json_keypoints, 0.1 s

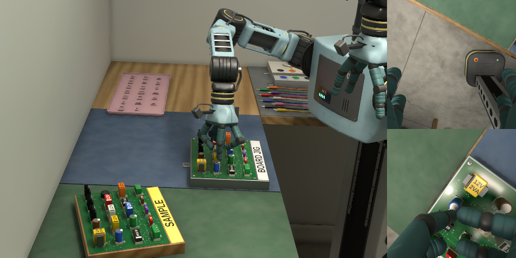R 508 36 82, 11 23 -97, 17 -96 -21, 0, tips 1 0 133, 19 13 106, -19 13 105, -19 -13 106. L 402 403 355, 0 0 -100, 0 -100 0, 112, tips 19 66 131, 19 -66 131, -19 -66 131, -19 66 131. Base. Camera 1200 1217 755, -42 -81 -40, -90 44 5
{"right": {"points": [494.6, 8.1, 198.0, 506.0, 45.6, 84.1, 509.5, 26.4, 79.9], "thumb": [1.1, 0.1, 132.7], "index": [18.6, 12.8, 105.7], "middle": [-18.6, 12.6, 105.1], "ring": [-18.6, -12.8, 105.8]}, "left": {"points": [401.6, 403.5, 475.3, 401.6, 337.4, 355.4, 401.6, 469.1, 355.1], "thumb": [18.6, 66.1, 131.1], "index": [18.6, -66.1, 131.0], "middle": [-18.6, -66.1, 131.0], "ring": [-18.6, 66.1, 131.0]}, "base": [0.0, 0.0, 0.000]}

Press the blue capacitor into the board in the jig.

{"right": {"points": [499.1, 6.4, 194.6, 510.7, 43.7, 80.7, 514.2, 24.5, 76.5], "thumb": [0.9, -0.1, 132.7], "index": [18.6, 13.0, 105.9], "middle": [-18.6, 12.7, 105.0], "ring": [-18.6, -12.3, 105.0]}, "left": {"points": [403.1, 403.6, 474.5, 402.7, 337.5, 354.6, 402.7, 469.2, 354.4]}, "base": [-0.1, 0.0, 0.000]}
